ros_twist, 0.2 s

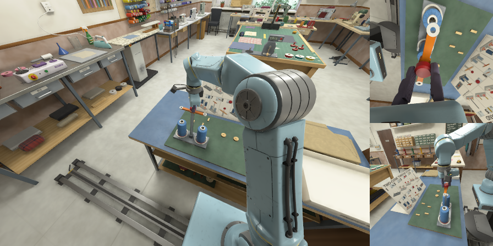R 470 369 277, 0 0 -100, 89 46 0, 29. Base. Head 23 48. Camera 13 216 676, 62 26 -74, 39 -92 0

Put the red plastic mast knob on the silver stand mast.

twist: {linear: {x: 0.005, y: -0.027, z: 0.000}, angular: {x: 0.00, y: 0.00, z: -2.00}}
gripper: {position: 0.000}
cmd_vel: {linear: {x: 0.000, y: 0.000}, angular: {z: 0.00}}
head: {pan: 0.00, tilt: 0.00}
